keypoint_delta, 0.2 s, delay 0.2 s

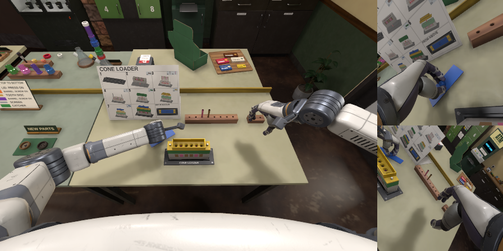R 268 491 346, 0 100 0, -43 0 90, 59, tips 15 10 124, 24 84 126, 6 84 126, -10 40 66, -22 39 59. L -136 681 413, 0 100 0, 28 0 -96, 10, tips 15 -34 124, 24 -58 125, 6 -59 125, -10 -40 65, -21 -39 59. Base. Head 0 55. Camera 706, 0 82 57, 100 0 0

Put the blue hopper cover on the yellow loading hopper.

R500500500502500496498500504t500500500i500500500m500500500r500500500l501500499 L501480500496500509502500490t501490497i499504499m500505498r500500496l501499496 B500500500 E500500
